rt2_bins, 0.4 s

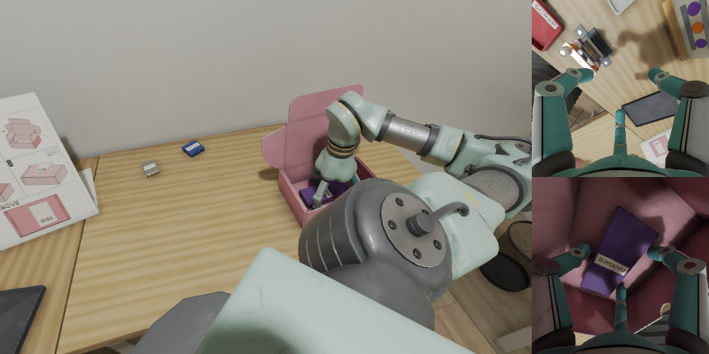R 142 -532 821, 0 0 -100, -78 63 0, 86, tips 0 -54 147, 43 26 146, -42 26 147. L 431 254 941, 0 -1 -100, 77 64 0, 86, tips 0 51 147, 43 -25 147, -44 -26 147. Base. Head -60 46. Camera 63 -71 1343, 35 -60 -72, -87 -50 0

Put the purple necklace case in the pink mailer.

0 129 128 143 128 128 128 80 128 122 128 135 131 128 121 131 128 128 128 128 128 128 128 101 128 128 128 128 128 128 128 128 128 128 128 128 128 128
